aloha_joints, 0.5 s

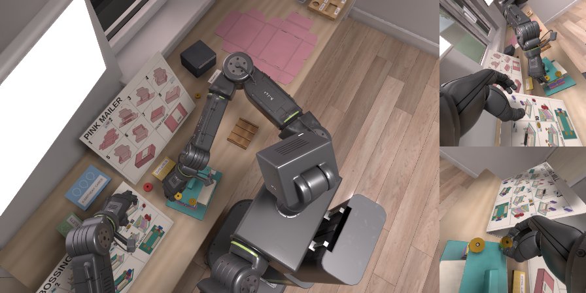R joints 98 21 -107 123 61 -45 46, 365 82 132, 0 0 -100, 35 94 0, 11, tips 14 27 104, 22 56 106, 5 45 103, -9 36 47, -18 35 43. L joints 134 74 -112 120 125 -68 -23, 401 222 323, 0 0 -100, -38 92 0, 40, tips 12 -13 104, 20 -66 105, 6 -66 105, -8 -34 55, -18 -33 50. Torso joints 679. Base. Camera 123 236 1178, 19 -34 -92, -85 -53 2
[2.345, 1.295, -1.952, 2.092, 2.176, -1.185, -0.406, 0.50, 0.012, -0.013, 0.104, 0.020, -0.066, 0.105, 0.006, -0.066, 0.105, -0.008, -0.034, 0.055, -0.018, -0.033, 0.050, 1.704, 0.367, -1.867, 2.146, 1.066, -0.782, 0.807, 0.13, 0.014, 0.027, 0.104, 0.022, 0.056, 0.106, 0.005, 0.045, 0.103, -0.009, 0.036, 0.047, -0.018, 0.035, 0.043, 0.679, 0.000, 0.000, 0.000]

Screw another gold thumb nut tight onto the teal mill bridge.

[2.349, 1.291, -1.949, 2.090, 2.179, -1.188, -0.402, 0.49, 0.013, -0.012, 0.104, 0.020, -0.066, 0.105, 0.006, -0.066, 0.105, -0.008, -0.034, 0.055, -0.018, -0.033, 0.050, 1.811, 0.461, -1.850, 2.198, 1.273, -0.740, 0.655, 0.00, 0.019, 0.052, 0.093, 0.017, 0.030, 0.095, 0.005, 0.046, 0.103, -0.009, 0.035, 0.047, -0.018, 0.035, 0.043, 0.677, 0.000, 0.000, 0.000]
